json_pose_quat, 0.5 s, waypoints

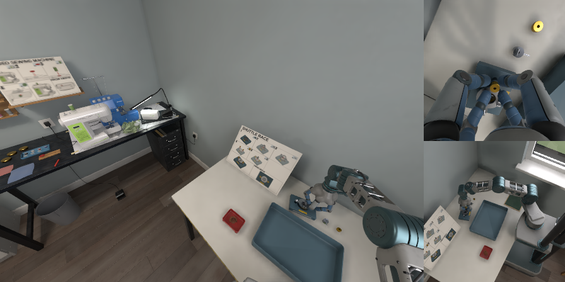R 661 70 815, 0 0 -100, -98 21 0, 26, tips 0 -23 157, 22 0 157, 0 23 158, -22 0 158. Base. Camera 4 221 1565, 58 53 -62, 67 -74 0
{"arm": {"position": [0.661, 0.070, 0.815], "rotation": [0.000, -0.630, 0.776, -0.001], "gripper": 0.026, "thumb": [0.000, -0.023, 0.157], "index": [0.022, 0.000, 0.157], "middle": [0.000, 0.023, 0.158], "ring": [-0.022, 0.000, 0.158]}, "base": [0.000, 0.000, 0.000]}

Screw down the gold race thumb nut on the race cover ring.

{"arm": {"position": [0.661, 0.069, 0.815], "rotation": [0.000, -0.676, 0.737, 0.001], "gripper": 0.000, "thumb": [0.000, -0.014, 0.157], "index": [0.013, 0.000, 0.158], "middle": [0.000, 0.017, 0.158], "ring": [-0.012, 0.000, 0.158]}}
